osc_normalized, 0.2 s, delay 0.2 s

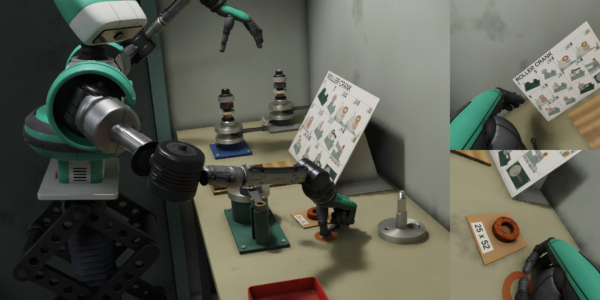R 572 -262 -4, -1 0 -100, 77 64 0, 1, tips 18 34 106, 19 56 107, 6 44 63, -10 42 57, -22 42 52. L 480 294 384, 0 -1 -100, -100 1 0, 96, tips 15 12 123, 21 -106 124, 4 -106 125, -13 -107 122, -28 -104 102. Base. Camera 169 -1478 660, 12 94 -32, 98 -16 -8

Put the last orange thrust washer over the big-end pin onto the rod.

[0.000, -0.001, 0.035, 0.000, 0.000, 0.000, 1.00, 0.000, 0.000, 0.000, 0.000, 0.000, 0.000, 0.000, 0.000, 0.000, 0.000, 0.000, 0.000, 0.000, 0.000, 0.000, 0.000, 0.000, 0.000, 0.000, 0.000, 0.000, -1.00, 0.000, 0.000, 0.000, 0.000, 0.000, 0.000, 0.000, 0.000, 0.000, 0.000, 0.000, 0.000, 0.000, 0.000, 0.000, 0.000, 0.000, 0.000]
